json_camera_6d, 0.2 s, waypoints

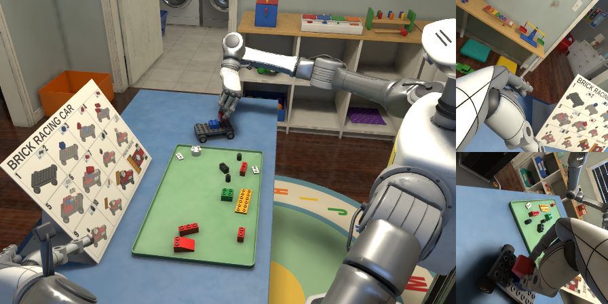R -16 -135 1295, -39 82 42, 28 54 -80, 14, tips 15 29 134, 16 72 135, 7 49 68, -11 47 60. L -284 150 594, 2 -18 98, 97 -25 -6, 104, tips 9 10 133, 25 -112 135, 6 -113 135, -11 -113 131. Camera 1459, 2 -83 -56
{"right": {"position": [-0.016, -0.135, 1.295], "rotation": [0.878, 0.197, 0.436, 0.275, 0.537, -0.797], "gripper": 0.014, "thumb": [0.015, 0.029, 0.134], "index": [0.016, 0.072, 0.135], "middle": [0.007, 0.049, 0.068], "ring": [-0.011, 0.047, 0.060]}, "left": {"position": [-0.284, 0.150, 0.594], "rotation": [-0.252, -0.952, -0.174, 0.968, -0.245, -0.061], "gripper": 0.104, "thumb": [0.009, 0.010, 0.133], "index": [0.025, -0.112, 0.135], "middle": [0.006, -0.113, 0.135], "ring": [-0.011, -0.113, 0.131]}}

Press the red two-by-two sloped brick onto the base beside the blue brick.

{"right": {"position": [-0.016, -0.131, 1.298], "rotation": [0.883, 0.193, 0.427, 0.267, 0.542, -0.797], "gripper": 0.000, "thumb": [0.015, 0.048, 0.129], "index": [0.019, 0.054, 0.130], "middle": [0.007, 0.048, 0.068], "ring": [-0.011, 0.046, 0.060]}, "left": {"position": [-0.285, 0.150, 0.594], "rotation": [-0.251, -0.952, -0.175, 0.968, -0.244, -0.061], "gripper": 0.104, "thumb": [0.009, 0.010, 0.133], "index": [0.025, -0.112, 0.135], "middle": [0.006, -0.113, 0.135], "ring": [-0.011, -0.113, 0.131]}}
